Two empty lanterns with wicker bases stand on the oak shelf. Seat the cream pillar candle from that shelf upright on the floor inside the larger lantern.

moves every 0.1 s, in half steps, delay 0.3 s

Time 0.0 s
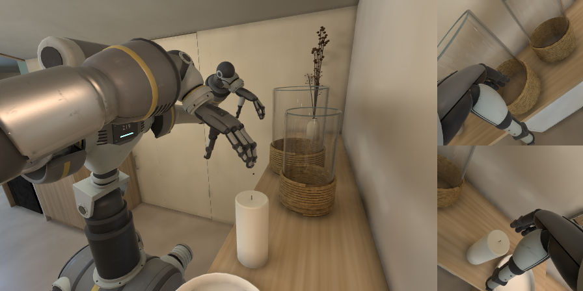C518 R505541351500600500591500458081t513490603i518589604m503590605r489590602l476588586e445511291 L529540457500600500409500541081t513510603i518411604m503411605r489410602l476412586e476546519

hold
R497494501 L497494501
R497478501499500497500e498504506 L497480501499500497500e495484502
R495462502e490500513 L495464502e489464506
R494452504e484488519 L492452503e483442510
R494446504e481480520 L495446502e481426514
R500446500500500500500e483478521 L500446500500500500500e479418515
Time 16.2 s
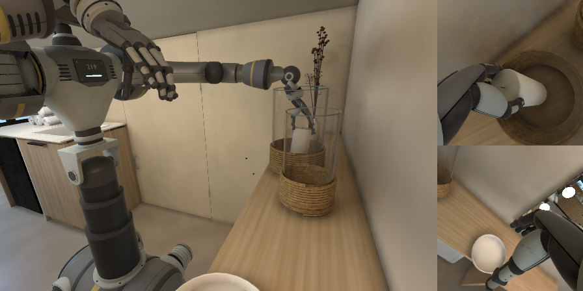C518 R472506338500600500591500458081t513490603i518589604m503590605r489590602l476588586e406492288 L575554456466594510410465526062t522466602i520389591m502394602r485406601l471401577e496497485

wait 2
Le500484500
L498498499e503474499
Le503472497
Le504476495
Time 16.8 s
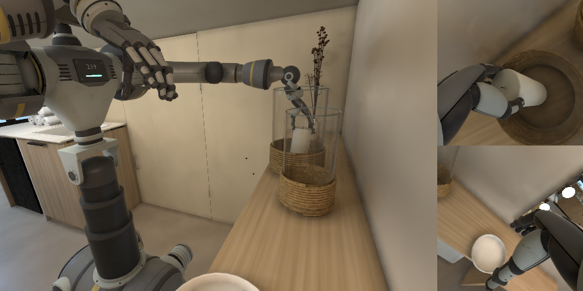C518 R472506338500600500591500458081t513490603i518589604m503590605r489590602l476588586e406492288 L575554456466594510410465526062t522466602i520389591m502393602r485406601l471401577e496497485

Le502476494
Le503476493
Le504476491
Le503480493
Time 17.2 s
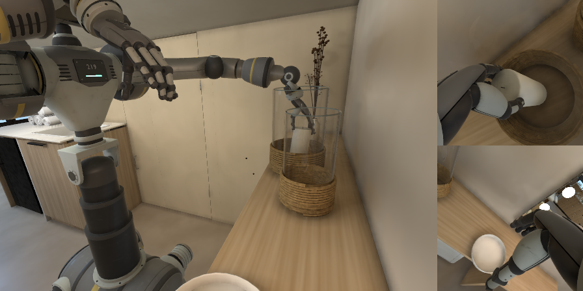C518 R472506338500600500591500458081t513490603i518589604m503590605r489590602l476588586e406492288 L575554456466594510410465526062t522466602i520389591m502393602r485406601l471401577e496491485

hold
hold
hold
L500496500
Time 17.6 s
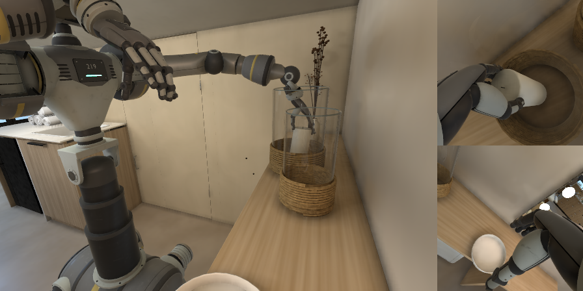C518 R472506338500600500591500458081t513490603i518589604m503590605r489590602l476588586e406492288 L575554456466594510410465526062t522466602i520389591m502393602r485406601l471401577e497487483

hold
L500500500
L500508500
L500512500
L501508498
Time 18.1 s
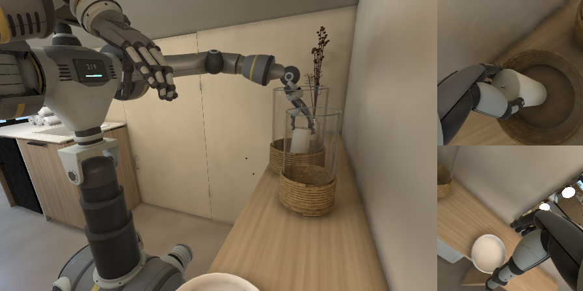C518 R472506338500600500591500458081t513490603i518589604m503590605r489590602l476588586e406492288 L575554456466594510410465526062t522466602i520389591m502393602r485406601l471401577e497487483

L501504498
hold
hold
Lt496488494i501497497m500495497r499495498
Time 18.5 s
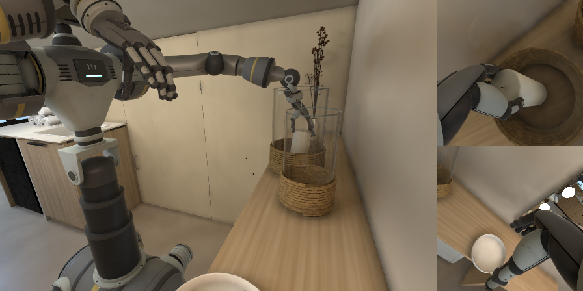C518 R472506338500600500591500458081t513490603i518589604m503590605r489590602l476588586e406492288 L575557456466594510410465526062t522466602i520389591m502393602r485406601l471401577e497488482

Lt493516501i501494494m500491495r498488494
Lt494519501m500491494r498488494
Lt497523502i500496496m500494497r499489493
L499504502t499517500i500499499m500500501r501500500
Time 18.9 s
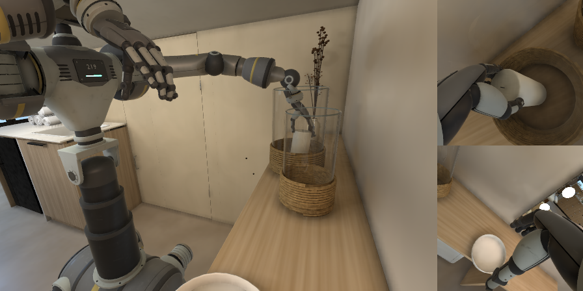C518 R472506338500600500591500458081t513490603i518589604m503590605r489590602l476588586e406492288 L575557456467594510410465526064t520466602i520387590m502390600r484402599l471401577e497488482

Lt498505500m501503502r503505503
Lt498500500i501500500r504507504
Lt497502501
Lt499505501i501498498m501500500r502502501
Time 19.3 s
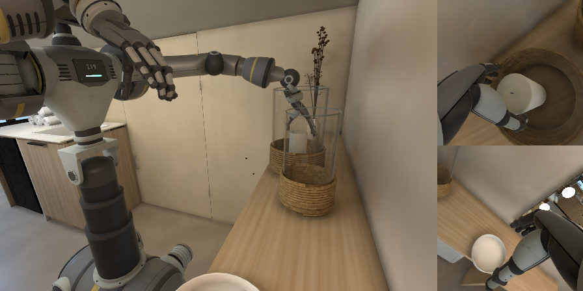C518 R472506338500600500591500458081t513490603i518589604m503590605r489590602l476588586e406492288 L575557456467594510410465526081t516490604i520385587m502384597r484393594l471401577e497488482

Lt501508501
Lt501508500r501500500
Lt500506500
L500498500t498504500
L500488500t498502500
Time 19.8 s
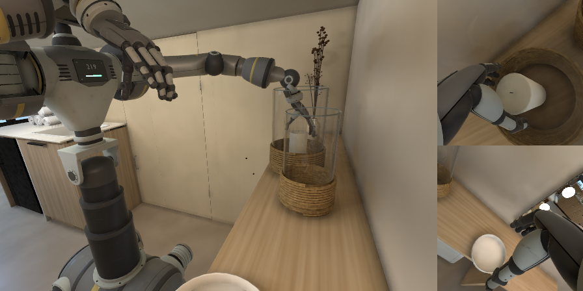C518 R472506338500600500591500458081t513490603i518589604m503590605r489590602l476588586e406492288 L575557456467594510410465526081t513494605i521384587m503387598r487398597l471401577e497488483

L500476500t498501500
L500460500t499500500
L500444500
L500422500e495458502
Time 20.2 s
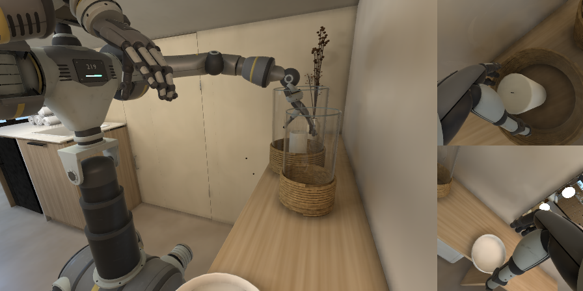C518 R472506338500600500591500458081t513490603i518589604m503590605r489590602l476588586e406492288 L575555456467594510410465526081t512501605i521384587m503386598r488398597l471401577e497488483

L500406500499500502500t500499500
L498398499
L498400499
L500400500
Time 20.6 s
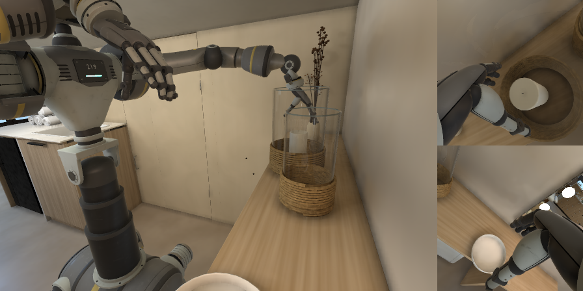C518 R472506338500600500591500458081t513490603i518589604m503590605r489590602l476588586e406492288 L575541456467594510410465526081t511501605i521384587m503386598r488398597l471401577e496482484

L500400500
L498398499e494456476
L492402499501500498500
L475410499500500494500
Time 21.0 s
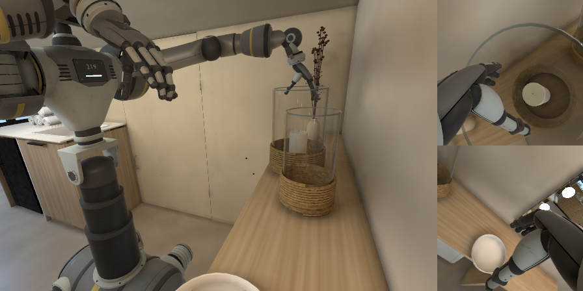C518 R472506338500600500591500458081t513490603i518589604m503590605r489590602l476588586e406492288 L575519456466594510410465526081t511500605i521384587m503386598r488398597l471401577e495473483

L458424503502500490500
L454442503500500489500
L461462502499500491500
L478482500
